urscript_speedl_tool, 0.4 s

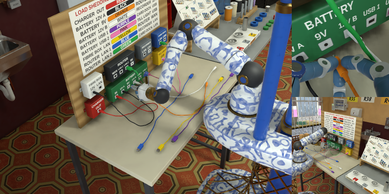R -115 910 1287, -48 39 79, 76 63 16, 7, tips 0 -12 144, 9 4 145, -11 5 145. Base. Camera 975, -5 60 80, 100 8 0

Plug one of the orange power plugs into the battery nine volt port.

speedl(in_tool([0.000, -0.003, 0.005, 0.00, 0.02, 0.00]), a=5)
rq_move(250)
set_thumb([0.000, 0.000, 0.000])
set_index([0.000, 0.000, 0.000])
set_middle([0.000, 0.000, 0.000])
set_base([0.000, 0.000, 0.000])
